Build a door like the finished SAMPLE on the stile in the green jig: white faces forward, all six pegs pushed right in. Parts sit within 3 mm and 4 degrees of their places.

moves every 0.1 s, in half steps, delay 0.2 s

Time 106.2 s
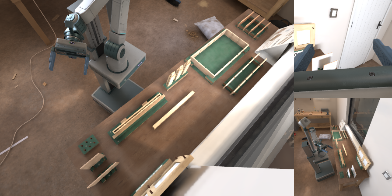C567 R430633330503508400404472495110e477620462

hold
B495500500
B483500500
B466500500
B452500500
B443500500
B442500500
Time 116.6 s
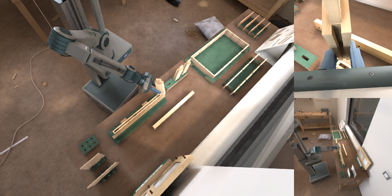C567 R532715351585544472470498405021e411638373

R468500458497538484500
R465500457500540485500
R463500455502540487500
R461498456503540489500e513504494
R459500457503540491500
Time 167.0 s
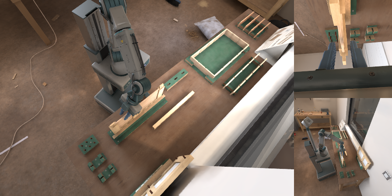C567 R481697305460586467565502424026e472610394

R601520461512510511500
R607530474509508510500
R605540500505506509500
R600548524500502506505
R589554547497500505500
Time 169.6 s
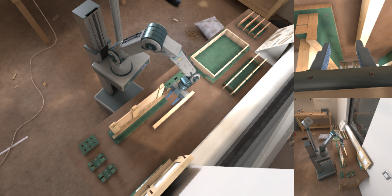C567 R550737344453578459566501425047e516631377

R540536454497500499500
R528544470
R516550484
R504550494
R499544498
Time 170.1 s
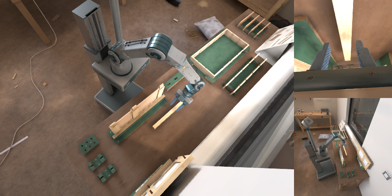C567 R559746334453578459566500425047e524641371

R500528500
hold
hold
R500500500500500500460
R500500500500500500460
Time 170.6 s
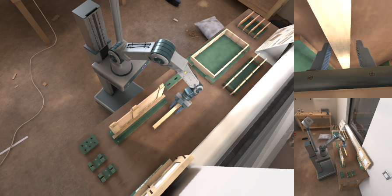C567 R559754334453578458566500425047e527645369

R500500500500500500461
hold
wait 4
R500476500
R500450500
R500420500
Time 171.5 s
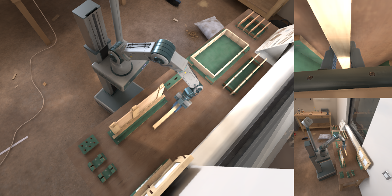C567 R559754334453578458566500425022e526644370

R498414501
R500438500
hold
hold
hold
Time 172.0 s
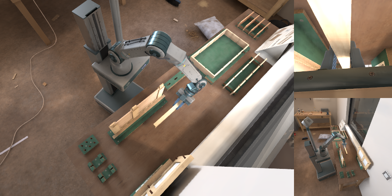C567 R559737334453578458566500425022e520636373

hold
R489478485494500496500e479484499
R477454467489500491500
R463432451484502484500
R459424446482500483500
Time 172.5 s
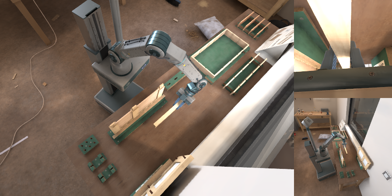C567 R558735332454577456566497425022e517633373

R459420444480500483500
R459418444481500485500
R459420444481502485500
R459420444480500483500
R457420445480500483500
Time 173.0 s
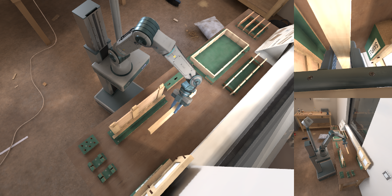C567 R548717318465576445564476427022e501621380

R457418445480500483500
R459418444480500483500
R461422445480500483500
R466432452483500487500
R473446462486500490500
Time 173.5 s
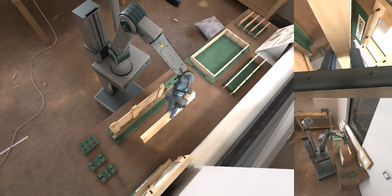C567 R538697304476569432559455433022e488614389

R484468478492500494500
hold
R500498500
hold
hold
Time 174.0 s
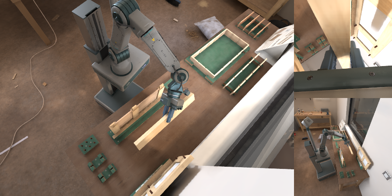C567 R533688297480565427556446437022e484612392

B496500500
R500500500499500498500 B486500500
B471500500
B456500500
B445500500
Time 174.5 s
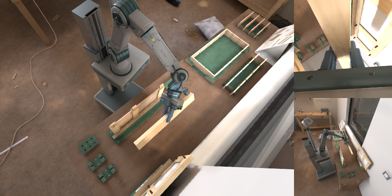C567 R531688299480565427555446437022e480612395

B438500500
B436500500
B438500500
B444500499
B454500499
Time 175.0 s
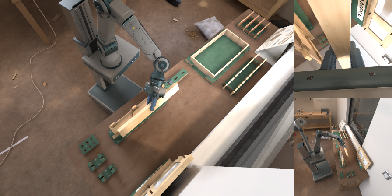C567 R507688316481565427555446437022e456612412

B468500499
B485500500
hold
hold
hold
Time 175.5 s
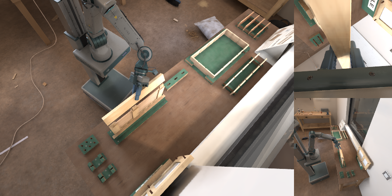C567 R493688326481565427555445437022e444612421

hold
hold
hold
R502510499503500503500
R505522496506500504500
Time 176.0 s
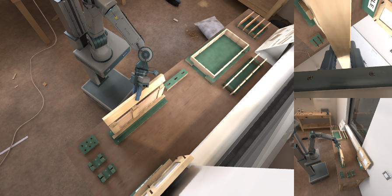C567 R494688326480565427555446437022e445612421

R505526496506500506500
R503520497506500506500
R500514500509500508500
R502510499508500506500
R503506497506500506500
